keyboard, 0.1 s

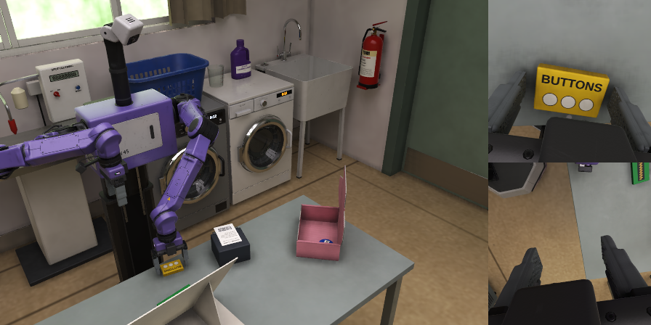R -429 753 1147, 0 100 0, 61 0 -80, 69. L -291 1070 1166, 3 100 -6, -91 0 -41, 94. Base. Camera 1889, -1 49 87, 100 3 0

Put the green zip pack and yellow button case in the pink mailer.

-
